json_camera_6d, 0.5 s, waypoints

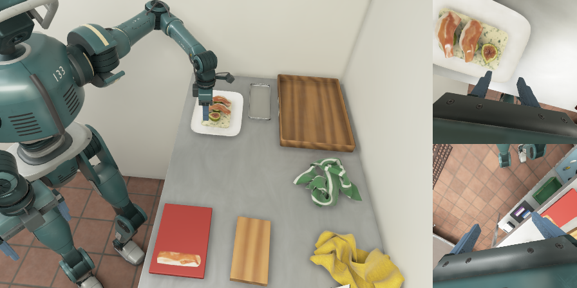R -375 192 712, -3 69 73, 64 -54 54, 110. L -38 -118 1216, -2 69 72, 1 72 -69, 55. Base. Camera 902, 3 -69 -73
{"right": {"position": [-0.375, 0.192, 0.712], "rotation": [-0.764, -0.483, 0.429, 0.645, -0.543, 0.537], "gripper": 0.110}, "left": {"position": [-0.038, -0.118, 1.216], "rotation": [1.000, 0.008, 0.016, 0.005, 0.722, -0.691], "gripper": 0.055}, "base": [0.000, 0.000, 0.000]}

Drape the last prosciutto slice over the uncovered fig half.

{"right": {"position": [-0.375, 0.192, 0.712], "rotation": [-0.764, -0.483, 0.428, 0.645, -0.544, 0.537], "gripper": 0.110}, "left": {"position": [-0.056, 0.025, 1.083], "rotation": [0.999, 0.045, -0.009, -0.039, 0.720, -0.692], "gripper": 0.055}, "base": [0.000, 0.000, 0.000]}
